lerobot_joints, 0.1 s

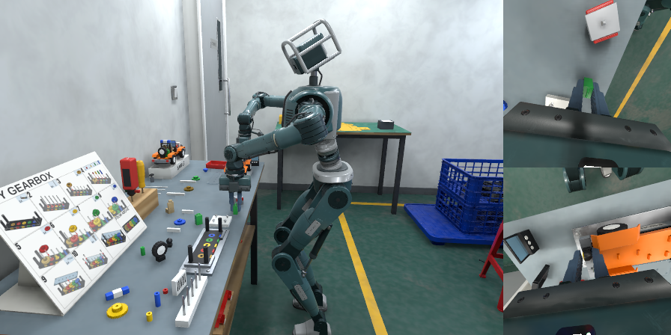R joints 92 38 -106 121 -96 76 83, 357 -118 873, -1 0 -100, -1 100 0, 20. L joints 91 91 -114 118 -102 69 -59, 318 419 825, 0 0 -100, -100 -2 0, 15. Torso joints 374. Base. Camera 119 1523 1298, 12 -95 -27, -99 -12 -1
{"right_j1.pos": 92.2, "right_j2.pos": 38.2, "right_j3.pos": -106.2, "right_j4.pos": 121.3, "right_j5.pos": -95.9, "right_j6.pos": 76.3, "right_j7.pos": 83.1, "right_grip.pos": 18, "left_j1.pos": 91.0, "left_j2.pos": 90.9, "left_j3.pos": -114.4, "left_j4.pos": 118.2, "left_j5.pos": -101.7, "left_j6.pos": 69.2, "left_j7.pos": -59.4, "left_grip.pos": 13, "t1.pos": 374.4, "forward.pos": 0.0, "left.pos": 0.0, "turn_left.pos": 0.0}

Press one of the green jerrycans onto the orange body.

{"right_j1.pos": 92.6, "right_j2.pos": 38.1, "right_j3.pos": -105.9, "right_j4.pos": 121.4, "right_j5.pos": -95.5, "right_j6.pos": 76.6, "right_j7.pos": 83.1, "right_grip.pos": 26, "left_j1.pos": 91.2, "left_j2.pos": 91.1, "left_j3.pos": -114.0, "left_j4.pos": 118.4, "left_j5.pos": -101.5, "left_j6.pos": 69.8, "left_j7.pos": -59.5, "left_grip.pos": 0, "t1.pos": 374.7, "forward.pos": 0.0, "left.pos": 0.0, "turn_left.pos": 0.0}
